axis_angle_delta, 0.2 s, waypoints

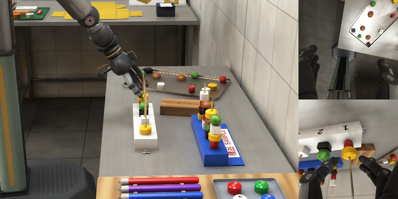R 391 -570 108, 53 -10 -84, 21 98 1, 46, tips 0 -33 145, 23 106 126, 0 31 147, -23 33 146. L 484 -55 404, 0 0 -100, 0 -100 0, 126, tips 0 76 145, 23 -74 147, 0 -74 147, -23 -74 147. Base. Camera 111 -2166 717, 18 91 -37, 98 -19 0

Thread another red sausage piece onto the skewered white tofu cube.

right position: -1.3 0.2 4.4; rotation: 0.11 0.09 0.99 0.5; gripper: 4.6; thumb: 0.0 0.0 0.0; index: 0.0 0.0 0.0; middle: 0.0 0.0 0.0; ring: 0.0 0.1 0.1
left position: -0.1 0.1 0.1; rotation: 0.13 -0.99 0.01 0.1
base: 0.0 0.0 0.0
